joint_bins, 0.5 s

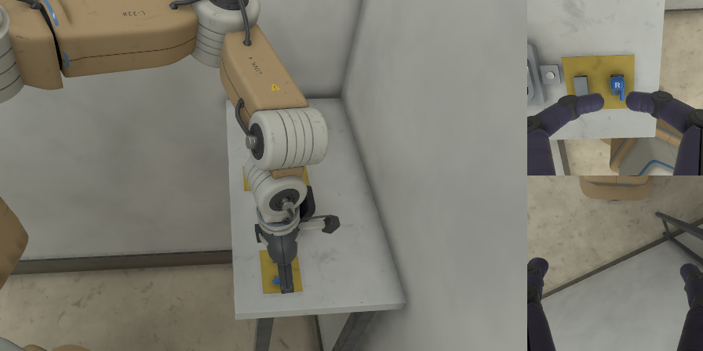R joints 140 -8 -99 93 -69 48 106, 284 1 330, 0 0 -100, 0 100 0, 126, tips 0 -74 146, 0 74 147. L joints 79 60 -93 105 -77 -17 -105, 370 404 45, 12 7 -99, 51 -86 0, 19, tips 0 18 130, 0 -17 131. Torso joints 553. Base. Camera 460 62 688, -25 60 -76, 90 43 5

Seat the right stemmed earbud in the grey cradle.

128 128 128 128 128 128 128 255 128 128 128 128 128 128 129 126 122 126 134 127 127 38 128 128 128 128 128 128 128 128 128 128
